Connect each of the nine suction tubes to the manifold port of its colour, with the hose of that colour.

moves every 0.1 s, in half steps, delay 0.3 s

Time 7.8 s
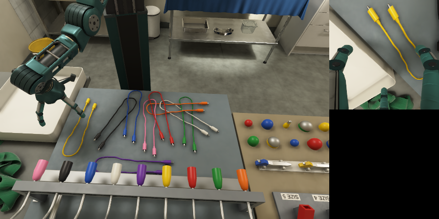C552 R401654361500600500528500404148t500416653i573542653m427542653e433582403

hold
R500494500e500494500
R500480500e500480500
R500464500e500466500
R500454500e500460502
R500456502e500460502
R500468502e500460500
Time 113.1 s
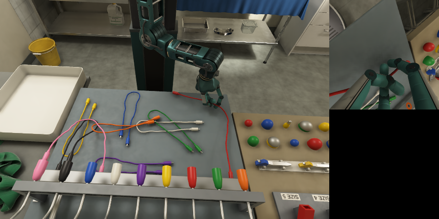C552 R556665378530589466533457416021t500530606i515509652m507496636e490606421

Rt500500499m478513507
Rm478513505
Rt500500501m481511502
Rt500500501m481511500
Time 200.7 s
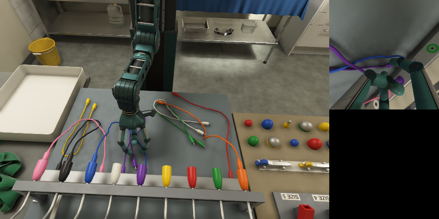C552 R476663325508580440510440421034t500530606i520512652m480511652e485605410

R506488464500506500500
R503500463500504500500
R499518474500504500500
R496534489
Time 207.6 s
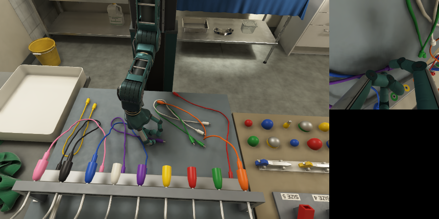C552 R492667339550582473572443461033t500530606i519511645m481511645e486605413

hold
Ri499499502m501500502
hold
hold
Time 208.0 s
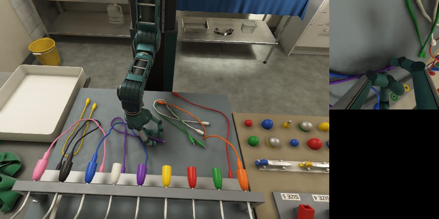C552 R492667339550582473572443461036t500530606i521512651m479512651e486605413

hold
R502500498500490500500
R503500493500480500500
R502500491500474500500
R504502489500470500500
R504502491500470500500
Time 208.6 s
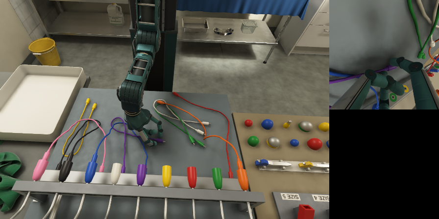C552 R493667338552582475574443465035t500530606i520512653m479512653e486605412

R505500493500476500500
R504500497500488500500
R502500498500496500500
R500500500
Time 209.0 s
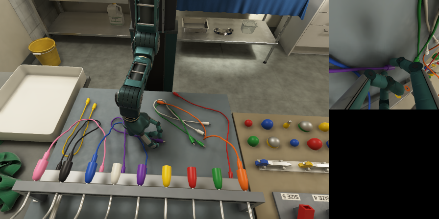C552 R494667337556582487580443482035t500530606i520512653m479512653e485604406

hold
Ri491495500m508495500
Ri489493500m521488490
Ri478487487m522487487
Ri479488486m521488485
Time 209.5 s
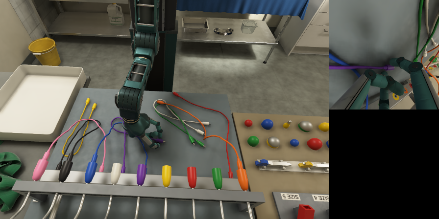C552 R494667337556582489580443484035t500530606i520512653m479512653e485604405

Rm520488483
hold
Rm519489484
Rm518489485
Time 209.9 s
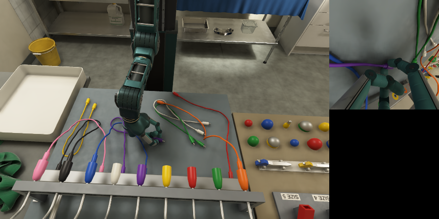C552 R494667337557582489580442484022t500530606i516509652m492505648e485604405

Ri480488488
hold
hold
Ri505503500m489506499
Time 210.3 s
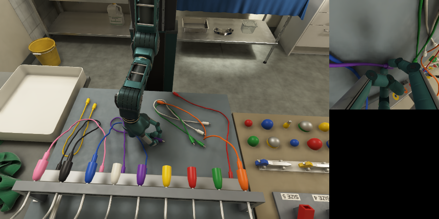C552 R494667337557582489580442484022t500530606i517510652m493504647e485604405

Ri508505500
Ri511506499m489506498
Ri506504500m486508501
Ri499500501m493504505
Ri496498501m498501505
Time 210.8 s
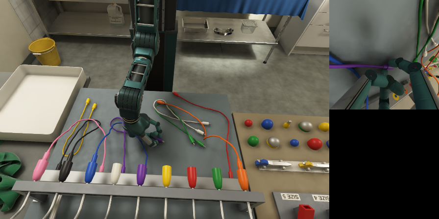C552 R494667337556582489580443484028t500530606i519511652m487507646e485604405

Ri496497501m503498505
Rm503498502
hold
Rm501500501
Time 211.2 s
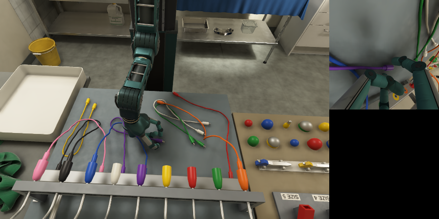C552 R494667337556582489580443484040t500530606i523513652m476514650e485604405

hold
hold
R498500500
hold
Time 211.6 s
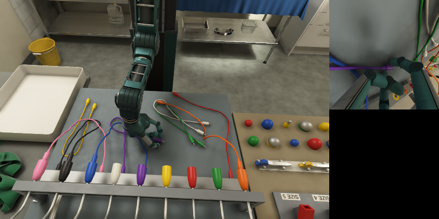C552 R494667337556582489580443484035t500530606i521512653m479512652e485604405

R498500500
hold
Rm501499499
hold
Ri491495500m508495500
Ri479488490m520488490
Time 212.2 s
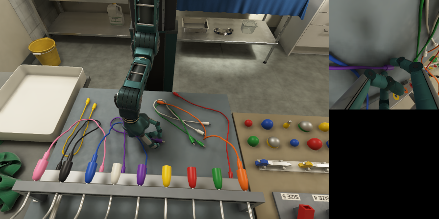C552 R494667337556582489580443484035t500530606i521512653m479512653e485604405

Ri478487487m522487487
Ri482490488m521488485
Rm521488484
hold
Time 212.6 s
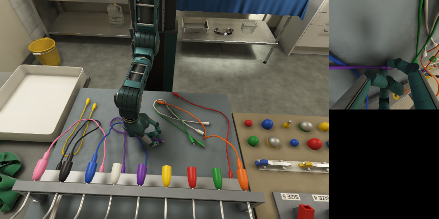C552 R494667337557582489580442484023t500530606i513508651m488507650e485604405

hold
hold
hold
hold
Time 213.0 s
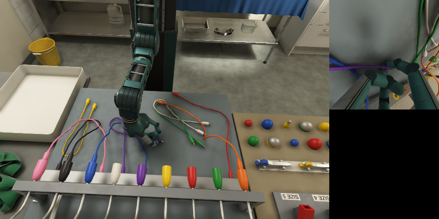C552 R494667337557582489580442484022t500530606i513508650m489506649e485604405

hold
R499474496500504500500
R498450490500510500500
R496450480500520500500
R495460474502530500500
R495470470502534498500
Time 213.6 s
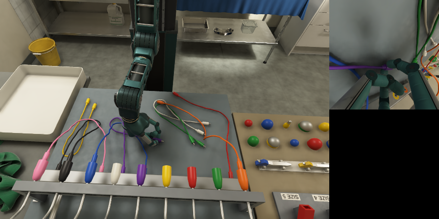C552 R493665336556582489580443483022t500530606i513508650m489506649e485604405

R497478470502534498500
R496482468502534498500
R496484468502534498500
R495484470502534498500
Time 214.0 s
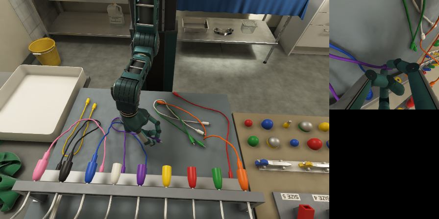C552 R492656331553582478575442467022t500530606i513508650m489506649e485603403

R495486470500534498500
R495488470500534500500
R495492470502534500500
R495496472502528498500
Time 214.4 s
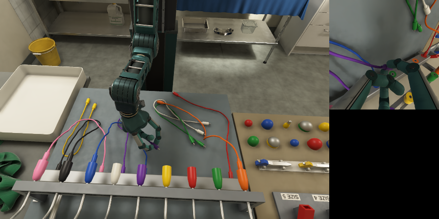C552 R491652324547581466563442448022t500530606i513508650m489506649e484602399

R496498478500522498500
R498498488500514500500
R500498498500504500500
hold
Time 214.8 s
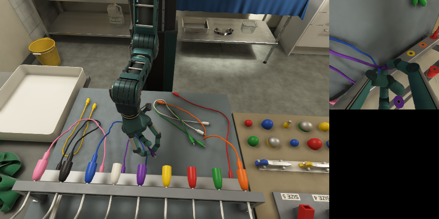C552 R490650317538581456548442434022t500530606i513508650m490506649e484601396

hold
B499500500
B490500500
B476500500
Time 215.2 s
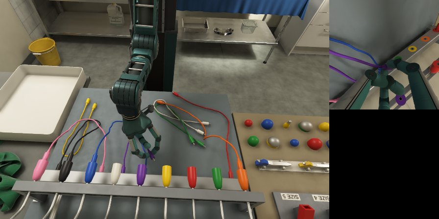C552 R489650316535581453543442431022t500530606i513508650m490506649e484601396

B463500500
R500494512 B458500500
B463500500
B477500500
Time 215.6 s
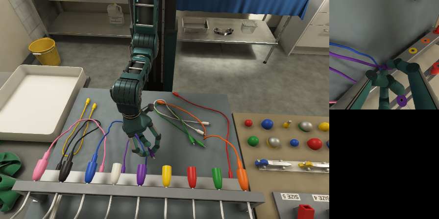C552 R489651319536581454544442431022t500530606i513508650m490506649e484601400

hold
hold
R499508484
hold
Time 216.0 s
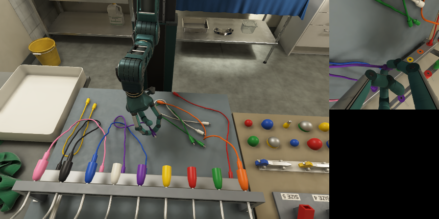C552 R490649338535581452544441432022t500530606i513508650m490506649e485601416

hold
hold
hold
hold
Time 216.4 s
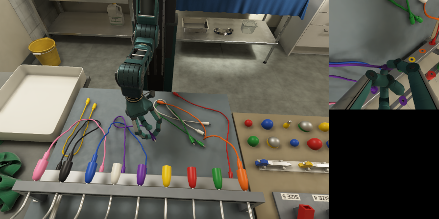C552 R490651334536581454544442431022t500530606i513508650m490506649e485601415

hold
hold
hold
hold
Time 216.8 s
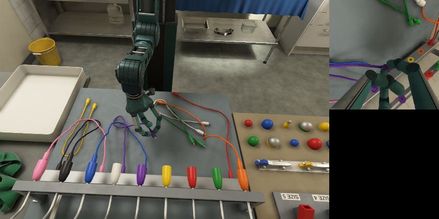C552 R490650336535581453544441432022t500530606i513508650m490506649e485601415

R499490492500510500500
R498482480498520500500
R496476468498528500500
R495472462498532500500
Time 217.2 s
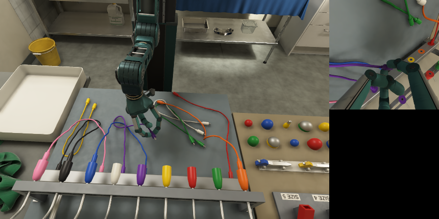C552 R490650335536581453544441432022t500530606i513508650m490506649e485601415

R495472462496534501500
R497474460494536501500
R496474458496536501500
R496474456496536501500
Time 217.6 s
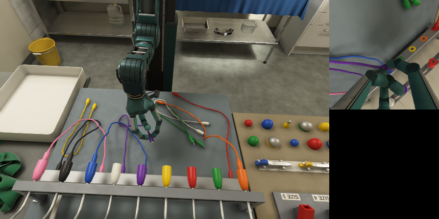C552 R489645329525581446530441425022t500530606i513508650m490506649e485600412

R495474450498534502500
R494474446498532502500
R496482456500522502500
R499494472502508500500
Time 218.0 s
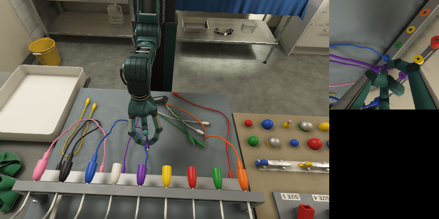C552 R487639320509579439509438422022t500530606i513508650m490506649e487597406

R499498486
R499498496500500500500
hold
hold
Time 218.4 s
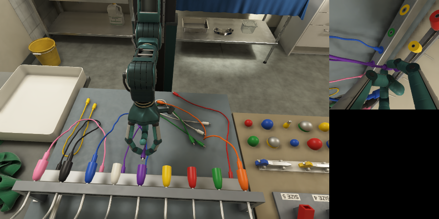C552 R486636310498579439497439421022t500530606i513508650m490506649e488592397

R499500494504500499500
R500498488508500501500
R499498486508498501500
R500500488
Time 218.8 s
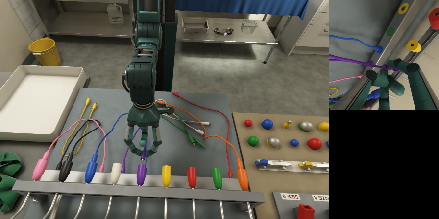C552 R486635310498579439497439421022t500530606i513508650m490506649e488592396

R499498486500500500500
R499496486
R501496482
R500500480
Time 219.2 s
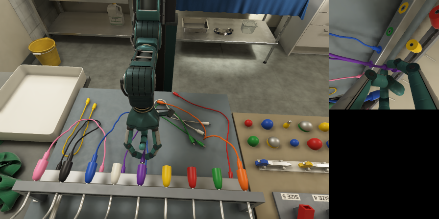C552 R486636307498582443498443418022t500530606i513508650m490506649e488588391

R498502480
R495500485
R496498491
R500500498
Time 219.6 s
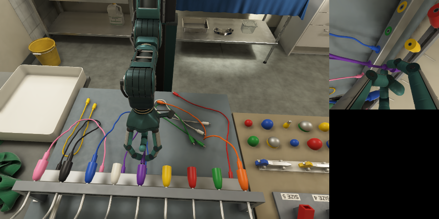C552 R486635306498582443498443418022t500530606i513508650m490506648e488587389

R500500498
hold
hold
Ri500500498m504498495
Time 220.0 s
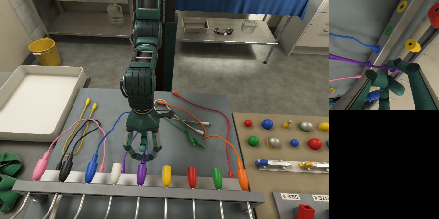C552 R486635306498582442498442418022t500530606i513508650m490506648e488587390

Ri511506498m489506498
hold
Ri511506498m489506498
Ri504502502m491505503
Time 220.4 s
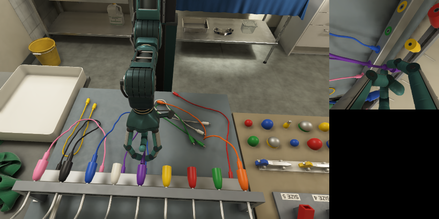C552 R486635306498582442498442418022t500530606i514508650m490506648e488587390

Ri499499504m497502505
Ri496498504m502499504
Rm503498504
Ri497498501
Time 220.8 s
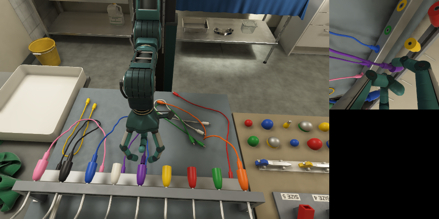C552 R486635305498582442497442418039t500530606i525514648m479512646e488587390

hold
hold
hold
R503506516500504500500
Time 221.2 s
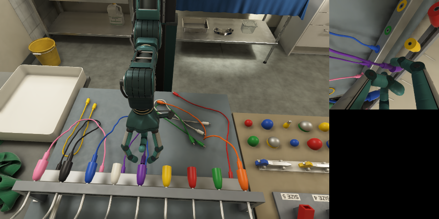C552 R486635305498582442497442418036t500530606i521512652m479512652e488587390

R505512530500506500500
R506508521500504500500
R501502508
R500500500
hold
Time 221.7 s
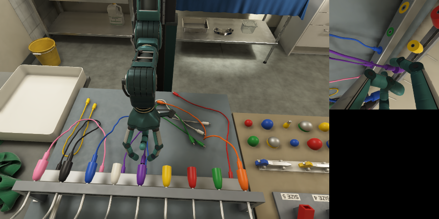C552 R487637309497582442496442419035t500530606i520512652m479512652e488590393

hold
hold
Ri484491497m515492498
Ri479488489m521488489
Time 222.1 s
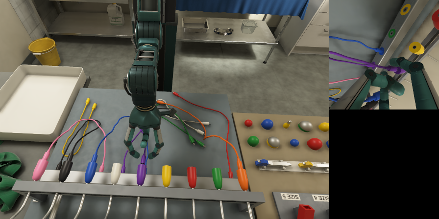C552 R487637310496582442495442419035t500530606i520512652m479512652e488590394

Ri479488487m522488487
Ri479488484m521488484
Ri480488484m520488484
Ri480488484m520488484
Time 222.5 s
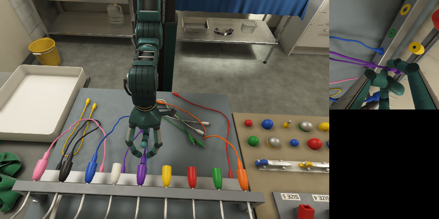C552 R487637310496582442495442419019t500530606i510506650m490506650e488590394

hold
hold
hold
R499498494
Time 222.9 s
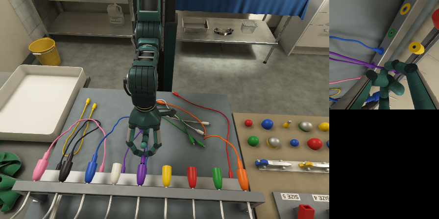C552 R487637309496582442495442419017t500530606i508505648m491505648e488590394

R500496488
R498492480498498500500
R499488472498496500500
R497488464
R498488458496498499500
